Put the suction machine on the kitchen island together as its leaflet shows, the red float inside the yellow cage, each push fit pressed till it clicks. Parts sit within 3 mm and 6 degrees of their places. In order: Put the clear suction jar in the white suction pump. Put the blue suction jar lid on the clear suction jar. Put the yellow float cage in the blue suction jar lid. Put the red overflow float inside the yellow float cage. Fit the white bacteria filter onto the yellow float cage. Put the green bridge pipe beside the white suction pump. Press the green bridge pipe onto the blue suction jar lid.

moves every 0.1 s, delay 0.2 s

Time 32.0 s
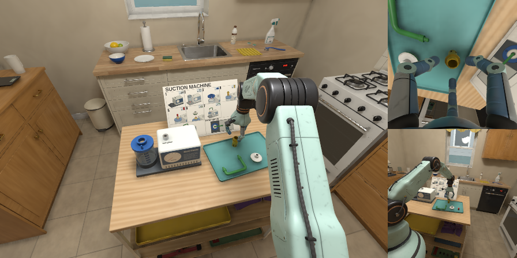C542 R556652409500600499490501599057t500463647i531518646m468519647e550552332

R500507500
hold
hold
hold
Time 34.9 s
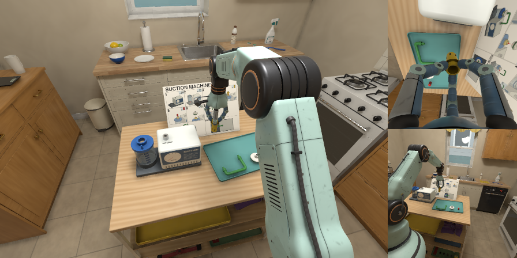C542 R522621401501600500518500598022t500483645i518510647m483510647e536536319

R450482488500510500500t500513494i480489488m520488488
R449485487500510500500
R449487487500510501500t500515492i478487486m523487485
R448489487500510501500t500513493i480489488m520488487
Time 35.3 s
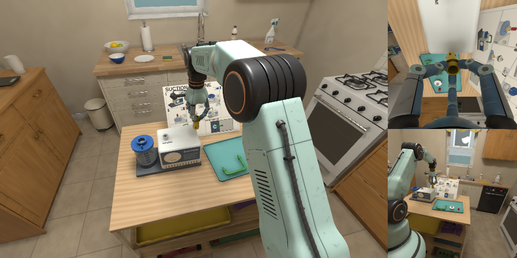C542 R500612395501600500533500594023t500482645i518510647m483510647e528534315

R448491487500510500500t500513494
R448493487500510500500t500515492i478487486m523487485
R447495487499509501500t500513494i480489488m520488488
R447499487499508501500t500514493i479488487m521488486
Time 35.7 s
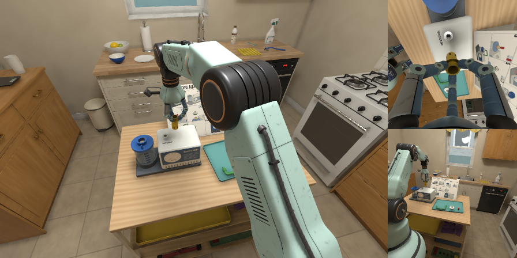C542 R477607389501600500547499588023t500482645i518510647m483510647e518536313

R448503487500508501500
R449508487500508500500t500513494i480489488m520488488
R456513489500507500500t500515492i478488486m523487485
R469517492500505501500t500514493i479488487m521488486
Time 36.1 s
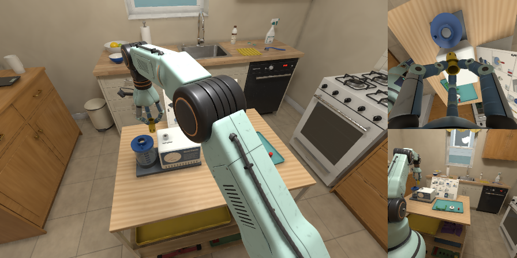C542 R454607383500600500558500581023t500482645i518510647m483510647e507544313

R484516496t500513494i480489488m520488488
R494510498500501501500
hold
hold
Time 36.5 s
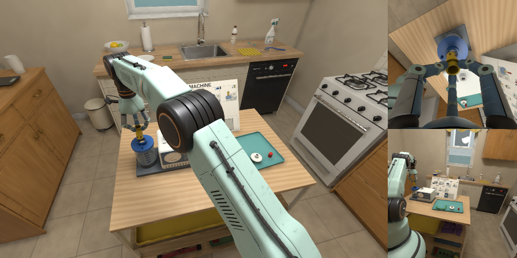C542 R443614380500600499563500578023t500482645i518510647m483510647e499551314

hold
hold
R500504501504500497500
R500508500506500494500
R499509499505500495500t500514493i479488487m521488486
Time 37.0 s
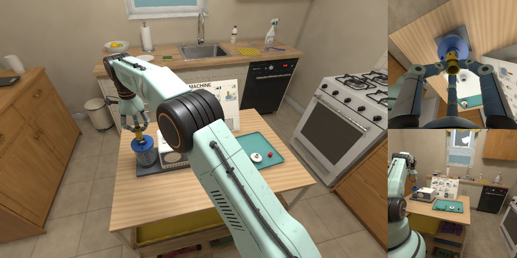C542 R443614380500600499563501577023t500482645i518510647m483510647e498551314

R499510500t500513494i480489488m520488488
R501512501
R501514500
R500516500
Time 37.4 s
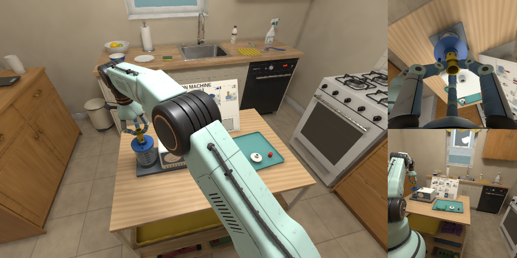C542 R443619381506600506563492577023t500482645i518510647m483510647e497551312

R499517500
R500516500
R500513500
R500511500
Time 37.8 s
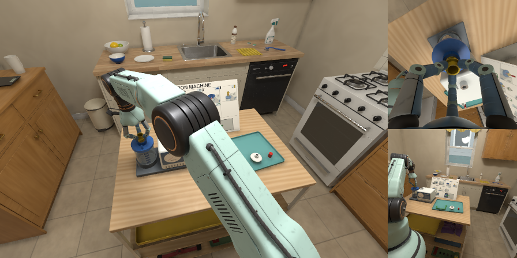C542 R443626380506600506563492577023t500482645i518510647m483510647e496552313

R500511500
R500512500t500514493i479488487m522488486
R500516501t500516492i476487485m524486484
Rt500518490i474485482m527484481
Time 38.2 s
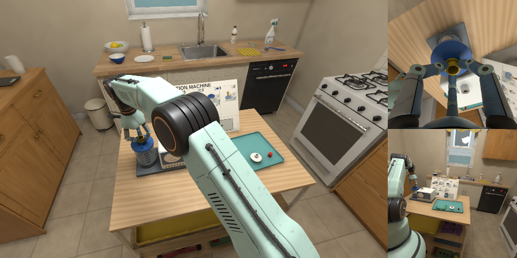C542 R442629381505600507563492577023t500482645i518510646m483510647e496552314

Rt500519490i473484481m528483481
R500510501
R500505501
R500500501
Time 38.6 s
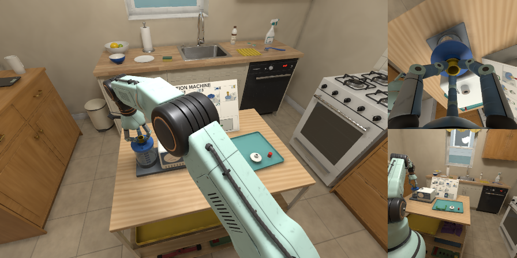C542 R442629381505600507563491577023t500483644i518510646m483511646e496552314

R500496501
R500495501
Rt500517491i475486484m525485483
Rt500513494i480489488m520488487
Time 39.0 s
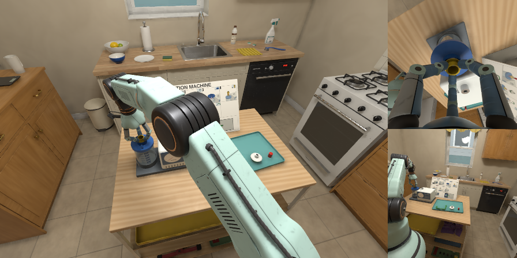C542 R443628380506600506563492577023t500483645i518510646m483510647e496552313

hold
Rt500515493i478487486m523486485
Rt500517491i475486484m525485483
Rt500519489i473484481m528484480
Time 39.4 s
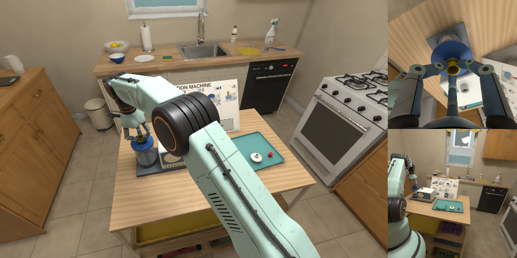C542 R443628380506600506563492577023t500483645i518510646m483510647e496552313

hold
R500500500t500519490i473485482m527484481
R500502500t500512494i480489488m520488487
R500504500t500498499i495497496m504497496
R500504500t500489502i506504500m493504500
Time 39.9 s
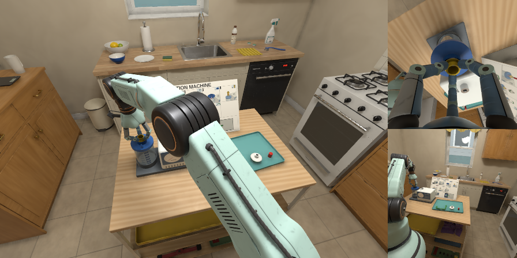C542 R443628380506600506563492577023t500483644i518510646m483510647e496552313

Rt500487502i508505500m491505500
Rt500487503i510506501m490506501
Rt500494501i505503501
Rt500499500m498501500
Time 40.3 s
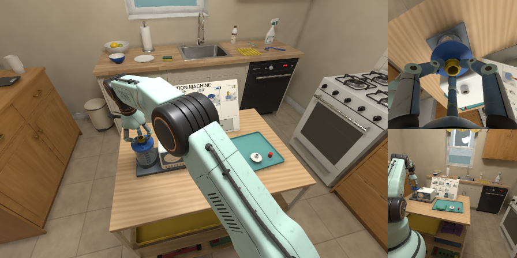C542 R443629381506600506563492577038t500472646i523513646m477513646e496552313

hold
R501498500m501499500
R501491500t500501500
R504484499
R514483497
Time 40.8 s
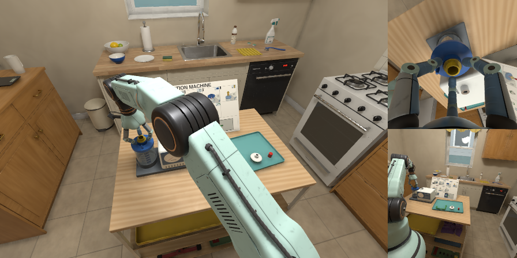C542 R443629381506600506563492577045t500469646i526515647m473515646e496552313

R527486495499501500500
R540491494499502500500
R548496494499502500500
R553500494499502500500
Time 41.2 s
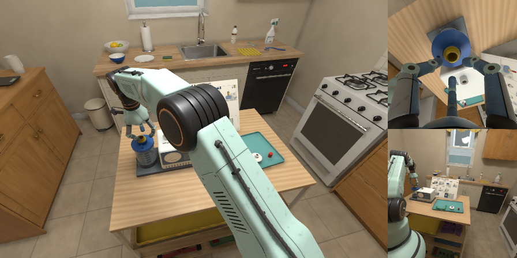C542 R449623379505600506564492577044t500470646i526515647m474515646e501545311

R554503495500503500500
R554505496500503500500
R553506497499502500500
R552506498499502500500
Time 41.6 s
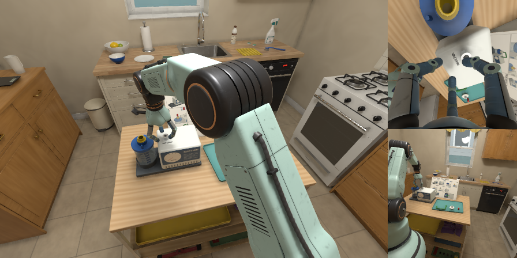C542 R471622377505600505566493574044t500470646i526515647m474515646e514532306

R553507499499503500500
R553508500499503500500
R552508500499503500500
R553509501499503500500
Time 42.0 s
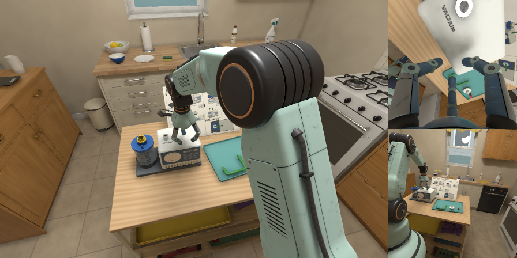C542 R492625376504600504569494572044t500470646i526515647m474515646e525526303

R553509502499503500500
R553510503499503500500
R552510503500503500500
R552511504500503500500
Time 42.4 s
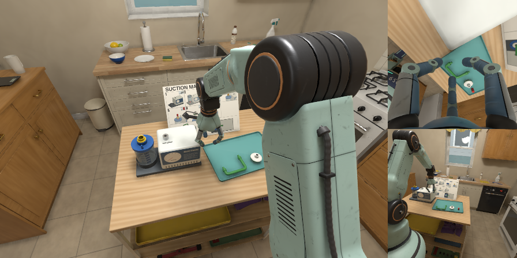C542 R515629376503600503572496569044t500470646i526515647m474515646e534523303

R551511505500502500500
R551512505499502500500
R551512506499503500500
R551512507500503500500
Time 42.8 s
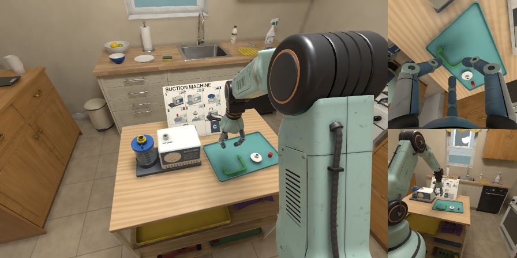C542 R541634378502600502575497566044t500470646i526515647m474515646e542524305

R551512508500503500500
R551514509500503500500
R550515510500502500500
R550516510500502500500
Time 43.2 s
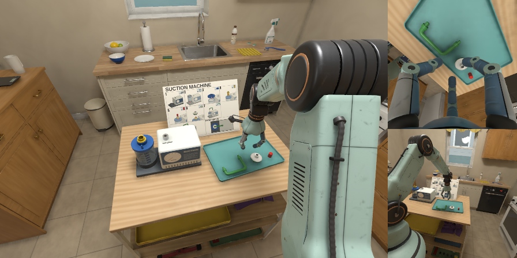C542 R563639381501600501578499563044t500470646i526515647m474515646e552528311

R548517511500502500500
R546519511500502500500
R539520510500502500500
R526520507
